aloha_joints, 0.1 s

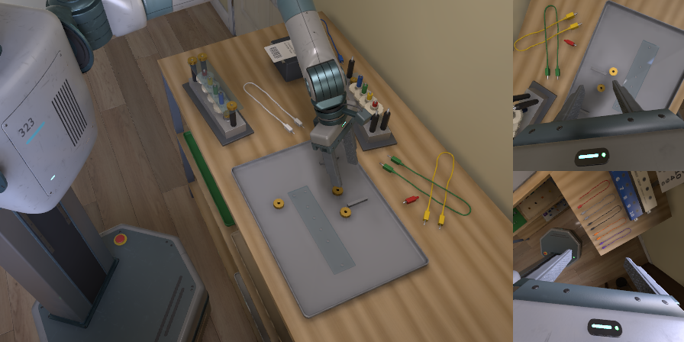R joints 22 131 -8 117 132 -87 15, 332 -502 1227, 0 0 -100, 0 -100 0, 128. L joints 91 47 -104 107 -107 64 45, 655 241 880, 29 -9 -95, -34 -94 -1, 68. Torso joints 696. Base. Camera 643 -458 1789, -17 57 -80, 97 26 -2
[1.582, 0.825, -1.820, 1.863, -1.865, 1.112, 0.777, 0.53, 0.381, 2.285, -0.148, 2.048, 2.296, -1.526, 0.265, 1.00, 0.696, 0.000, 0.000, 0.000]

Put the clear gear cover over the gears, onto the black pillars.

[1.574, 0.720, -1.827, 1.793, -1.746, 1.151, 0.581, 0.53, 0.381, 2.285, -0.148, 2.048, 2.296, -1.526, 0.264, 1.00, 0.696, 0.000, 0.000, 0.000]
